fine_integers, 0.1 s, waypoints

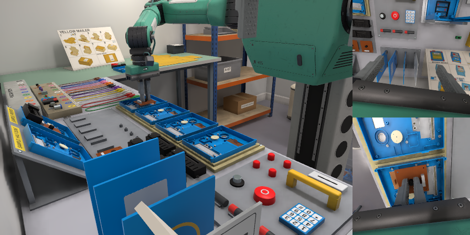R 451 -310 39, 0 0 -100, 99 12 0, 11. L 545 365 293, 0 0 -100, 0 100 0, 110. Camera 755 533 307, -42 -83 -37, -88 47 -5
45069,-30969,3918,-20850,-23461,48,1067,54523,36484,29291,7,-31394,-7,11000

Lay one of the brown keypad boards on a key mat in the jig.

45050,-30965,3058,-20860,-23458,40,0,54492,36488,29310,10,-31405,-7,11000
